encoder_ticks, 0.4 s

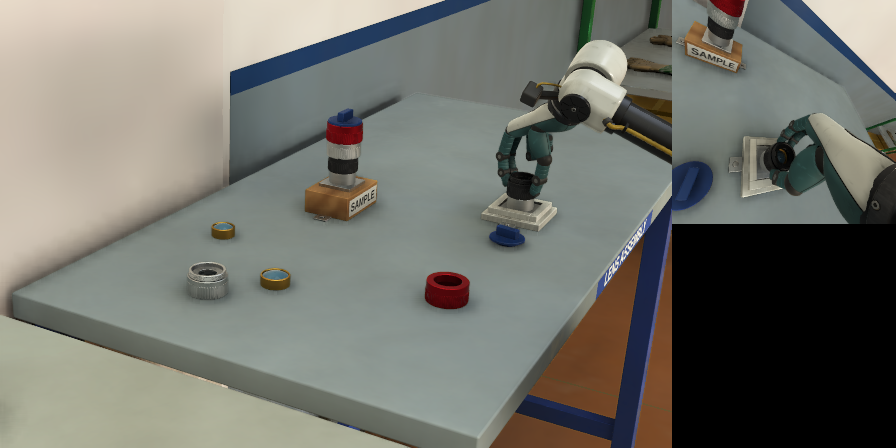R joints 12 26 103 5 -82 35, 484 -412 57, 0 0 -100, 85 -53 0, 37, tips 15 21 124, 24 73 125, 5 72 125, -10 43 56, -22 42 51. Torso joints 386. Base. Camera 88 1105 575, 39 -84 -36, -90 -44 4
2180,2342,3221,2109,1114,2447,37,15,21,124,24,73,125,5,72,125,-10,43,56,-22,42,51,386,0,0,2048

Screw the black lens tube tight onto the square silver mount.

2275,2214,3102,1834,977,2719,22,19,55,113,22,54,120,5,56,119,-10,43,56,-22,42,51,386,0,0,2048
